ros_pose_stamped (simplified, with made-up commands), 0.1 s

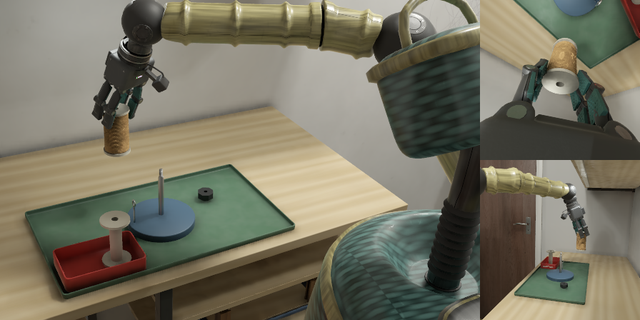R 768 312 242, 32 24 -92, -61 80 0, 53. Camera -429 436 805, 82 -28 -49, -29 -95 6
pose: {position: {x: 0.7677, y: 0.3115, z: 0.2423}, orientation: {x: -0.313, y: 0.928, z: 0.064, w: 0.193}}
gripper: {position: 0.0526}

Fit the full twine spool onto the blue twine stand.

pose: {position: {x: 0.7376, y: 0.2820, z: 0.2658}, orientation: {x: -0.310, y: 0.928, z: 0.064, w: 0.195}}
gripper: {position: 0.0429}
